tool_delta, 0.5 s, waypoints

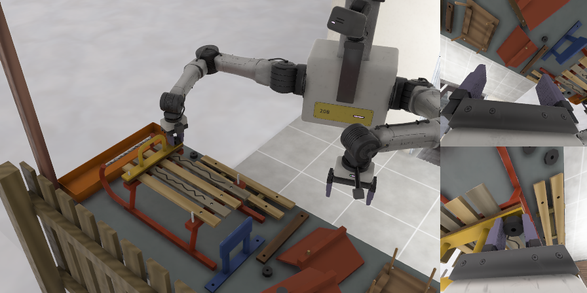R -198 1094 1451, 0 100 0, 81 0 58, 32. L 330 862 889, 0 100 0, -95 0 32, 94. Base. Camera 1298, -1 62 79, 100 2 0

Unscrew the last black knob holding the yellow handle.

R501499500500500376491 L500500500 B500500500
